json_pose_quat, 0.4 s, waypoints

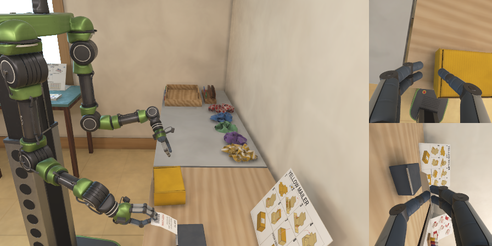R 563 -286 985, 96 21 -18, 17 4 98, 0, tips 0 -8 145, 12 6 146, -12 6 146. L 508 255 971, 38 2 -92, 25 -97 8, 29, tips 0 24 145, 12 -23 146, -12 -23 147. Base. Camera 794 -1104 1739, -13 91 -39, 99 16 3
{"right": {"position": [0.563, -0.286, 0.985], "rotation": [0.403, 0.482, 0.597, 0.499], "gripper": 0.000, "thumb": [0.000, -0.008, 0.145], "index": [0.012, 0.006, 0.146], "middle": [-0.012, 0.006, 0.146]}, "left": {"position": [0.508, 0.255, 0.971], "rotation": [0.014, 0.972, 0.130, 0.196], "gripper": 0.029, "thumb": [0.000, 0.024, 0.145], "index": [0.012, -0.023, 0.146], "middle": [-0.012, -0.023, 0.147]}, "base": [0.000, 0.000, 0.000]}

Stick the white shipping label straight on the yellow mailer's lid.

{"right": {"position": [0.562, -0.266, 0.992], "rotation": [0.403, 0.481, 0.596, 0.500], "thumb": [0.000, 0.000, 0.141], "index": [0.012, 0.001, 0.144], "middle": [-0.012, 0.000, 0.144]}, "left": {"position": [0.512, 0.253, 0.970], "rotation": [0.013, 0.974, 0.130, 0.186], "gripper": 0.030, "thumb": [0.000, 0.024, 0.146], "middle": [-0.012, -0.023, 0.146]}}
